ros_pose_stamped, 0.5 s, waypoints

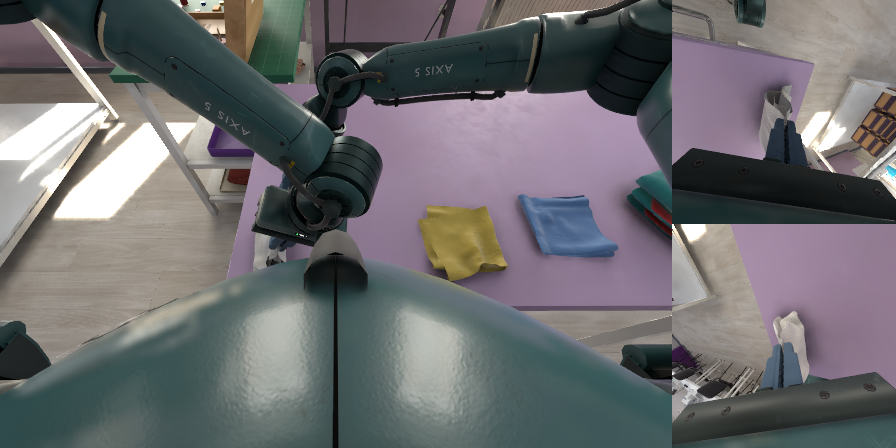R 418 87 931, -15 47 -87, 1 -88 -48, 3. L 309 89 930, 14 47 -87, 1 88 48, 3. Base. Head 0 57. Camera 99 0 1309, 54 0 -84, 0 -100 0
right_pose: {position: {x: 0.4175, y: 0.0865, z: 0.9309}, orientation: {x: -0.966, y: -0.024, z: 0.072, w: 0.246}}
right_gripper: {position: 0.0028}
left_pose: {position: {x: 0.3088, y: 0.0894, z: 0.9301}, orientation: {x: 0.023, y: 0.966, z: 0.246, w: 0.069}}
left_gripper: {position: 0.0030}
base: {forward: 0.0000, left: 0.0000, turn_left: 0.000}
head: {pan: -0.001, tilt: 0.999}

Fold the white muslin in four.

right_pose: {position: {x: 0.4179, y: 0.0482, z: 0.9161}, orientation: {x: -0.963, y: -0.025, z: 0.072, w: 0.258}}
right_gripper: {position: 0.0026}
left_pose: {position: {x: 0.3095, y: 0.0507, z: 0.9157}, orientation: {x: 0.024, y: 0.963, z: 0.258, w: 0.069}}
left_gripper: {position: 0.0041}
base: {forward: 0.0000, left: -0.0001, turn_left: 0.000}
